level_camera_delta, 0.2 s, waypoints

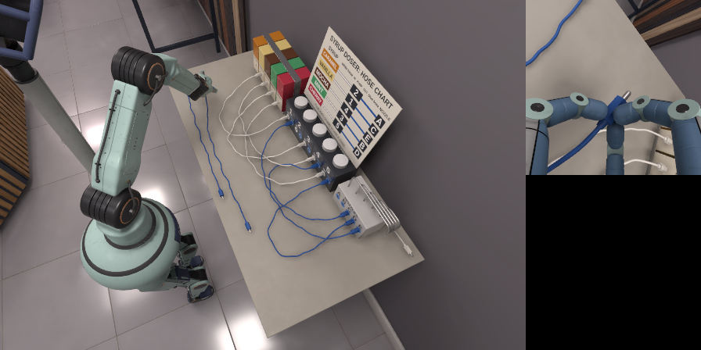R -265 965 1015, -5 66 75, 84 -38 39, 10, tips 0 -15 132, 8 4 129, -12 9 133. Base. Camera 1086, 0 87 49, 100 1 0

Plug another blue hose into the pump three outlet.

R529482481505519500490t500504497i499499500m505495496 B500500500
